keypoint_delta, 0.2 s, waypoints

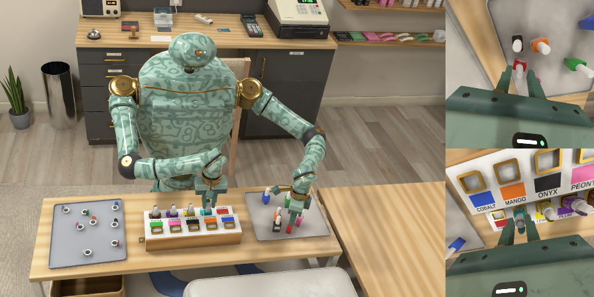R 60 1176 1138, 0 100 0, -98 0 -17, 22. L 369 1194 1112, 0 100 0, 28 0 96, 32. Base. Camera 1268, 6 62 78, 100 -9 0

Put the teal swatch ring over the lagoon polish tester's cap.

R500517500478500496522500503 L500504500500499500500499500 B500500500
